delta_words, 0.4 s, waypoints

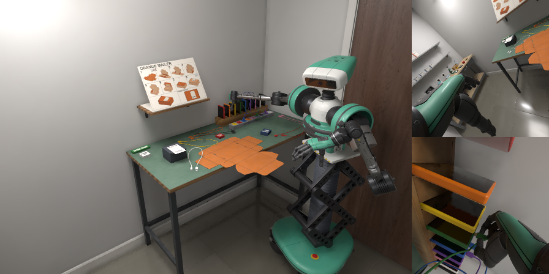R 238 738 2326, 67 37 64, -71 5 71, 2, tips 17 35 106, 19 58 108, 6 45 65, -10 43 57, -21 41 52. L 412 635 1101, -26 96 6, 94 27 -20, 96, tips 15 12 123, 21 -106 124, 4 -106 125, -13 -107 122, -28 -104 102. Base. Camera 1763, -2 42 91, 100 4 0

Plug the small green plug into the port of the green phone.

R right 2 down 1 near 2 cw 3 close 2t501504498i501496498m500500500r500500500l500500501 L right 0 B500500500
